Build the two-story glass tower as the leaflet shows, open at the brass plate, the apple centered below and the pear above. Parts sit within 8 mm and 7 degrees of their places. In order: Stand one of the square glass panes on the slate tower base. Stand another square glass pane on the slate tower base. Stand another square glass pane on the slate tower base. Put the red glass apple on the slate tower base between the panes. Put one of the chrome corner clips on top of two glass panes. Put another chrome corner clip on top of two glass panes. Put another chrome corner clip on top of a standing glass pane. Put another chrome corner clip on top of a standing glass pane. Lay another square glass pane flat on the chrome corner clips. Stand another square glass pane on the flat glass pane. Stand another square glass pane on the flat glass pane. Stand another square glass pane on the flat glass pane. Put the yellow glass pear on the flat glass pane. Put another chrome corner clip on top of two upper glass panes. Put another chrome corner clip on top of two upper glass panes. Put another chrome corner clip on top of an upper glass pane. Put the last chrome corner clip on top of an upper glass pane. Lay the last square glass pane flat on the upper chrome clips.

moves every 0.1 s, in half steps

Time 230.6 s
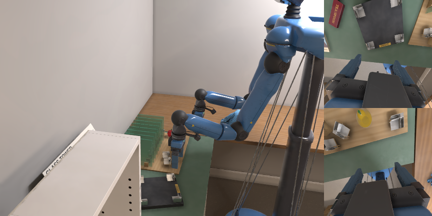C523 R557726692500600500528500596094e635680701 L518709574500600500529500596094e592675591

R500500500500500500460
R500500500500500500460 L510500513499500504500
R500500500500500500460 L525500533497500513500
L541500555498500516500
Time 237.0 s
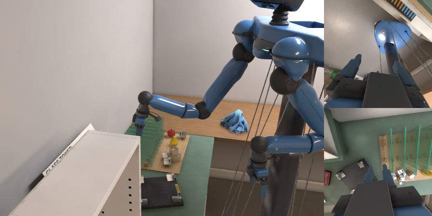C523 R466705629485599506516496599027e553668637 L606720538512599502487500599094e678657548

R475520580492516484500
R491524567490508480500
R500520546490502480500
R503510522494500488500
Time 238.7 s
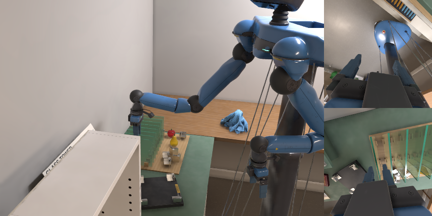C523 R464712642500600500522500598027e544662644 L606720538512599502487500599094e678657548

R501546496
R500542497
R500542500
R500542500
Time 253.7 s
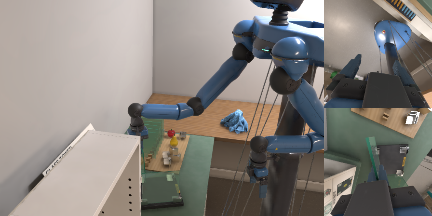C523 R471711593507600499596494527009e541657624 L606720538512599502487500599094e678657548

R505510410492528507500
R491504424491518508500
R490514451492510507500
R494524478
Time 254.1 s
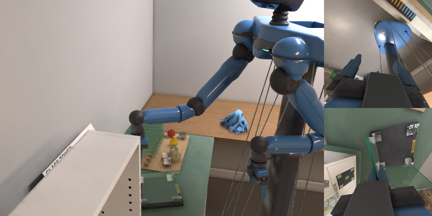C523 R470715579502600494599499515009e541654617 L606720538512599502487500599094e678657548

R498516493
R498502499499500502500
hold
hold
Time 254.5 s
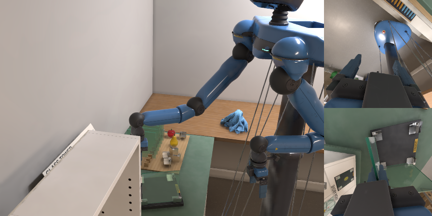C523 R470717578501600493599500515009e541654617 L606720538512599502487500599094e678657548

R502496501
R500500503
R500502503500498500500
R500504503
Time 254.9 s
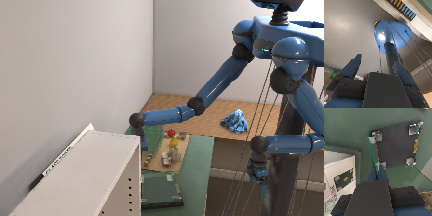C523 R470717579501600494599500516009e541654617 L606720538512599502487500599094e678657548

R502506501
R500508500
R501508498
R500506500
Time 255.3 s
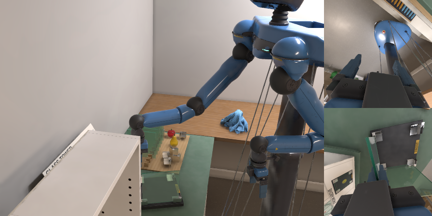C523 R470720579501600494599500516009e541654617 L606720538512599502487500599094e678657548

R500506503
R499504507
R499504504502500501500
R502506501
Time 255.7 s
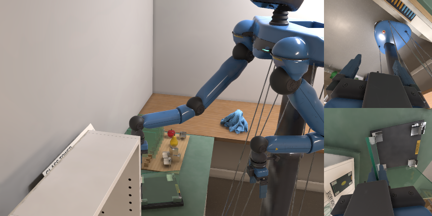C523 R470721579501600493599500516009e541654617 L606720538512599502486500599094e678657548

R501508498504500501500
R502508497507500501500
R501506496507500501500
R502506497507500501500
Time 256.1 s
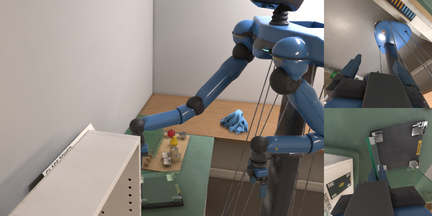C523 R470724578501600497599500515009e540653616 L606720538512599502487500599094e678657548

R501504496
R502504497504500501500
R502504497
hold
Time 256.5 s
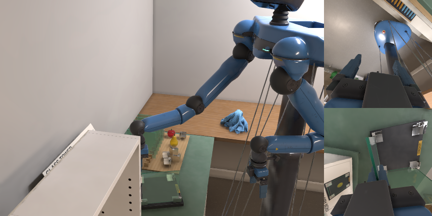C523 R470724577500600500599500515009e540651614 L606720538512599502487500599094e678657548

hold
R502498501500500500518
hold
hold
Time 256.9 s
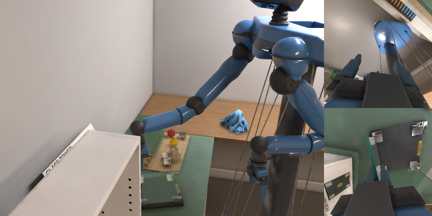C523 R470724577500600500599500515025e540652614 L606720538512599502487500599094e678657548

hold
hold
hold
hold
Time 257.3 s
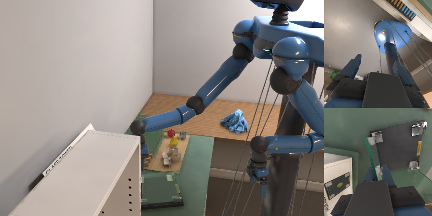C523 R470724577500600500599500515027e540651614 L606720538512599502487500599094e678657548

hold
hold
hold
R500474500
R500448500
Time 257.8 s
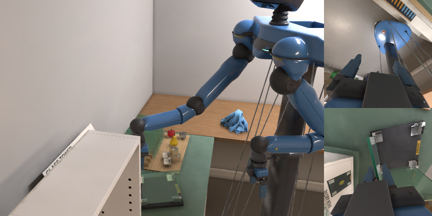C523 R470720577500600500599500515027e540652614 L606720538512599502487500599094e678657548

R499432502
R498426503498498499500
R493436512498490499500
R485454526500482497500
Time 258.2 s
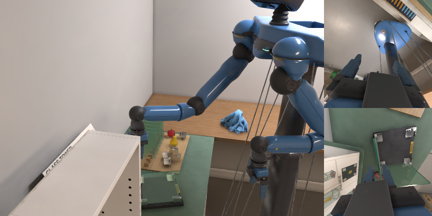C523 R469706579500600499598500521027e541653615 L606720538512599502487500599094e678657548

R475468549497472500500
R470476571493462505500
R477484588493462515500
R485486600497466523500
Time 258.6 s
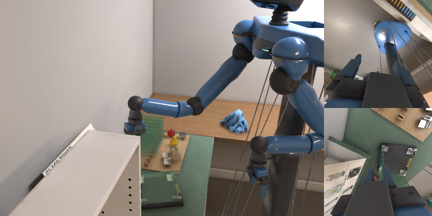C523 R464701596493600494589509546027e541656623 L606720538512599502487500599094e678657548

R498490603500468526500
R505494603504470524500
R508500603508470519500
R509506601512468517500
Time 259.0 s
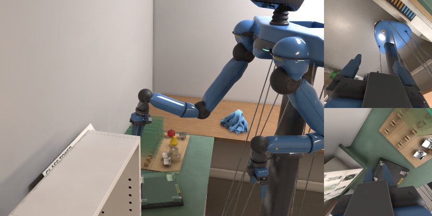C523 R465700619477597494572521566027e551667635 L606720538512599502487500599094e678657548

R511512603516466512500
R511516605517464508500
R511520605519462505500
R514524602520460503500
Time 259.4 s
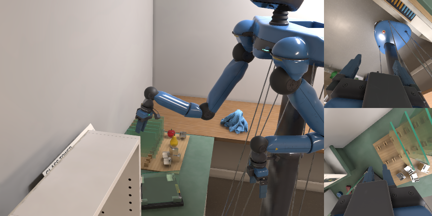C523 R468704642472596500549514586027e559673644 L606720538512599502487500599094e678657548

R512526598518460499500
R511528593518462496500
R512526575517468495500
R509518553511476496500
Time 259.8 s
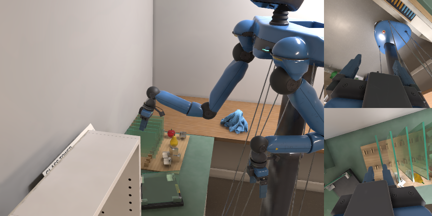C523 R471710661474597504524502597027e562674650 L606720538512599502487500599094e678657548

R505508527507488498500
hold
hold
R501500498500500500500
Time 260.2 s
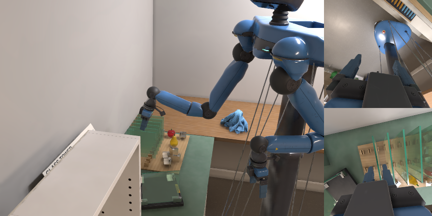C523 R471710663475597505521500598027e563674650 L606720538512599502487500599094e678657548

R500500500
R499502502
R494516501
R492534501
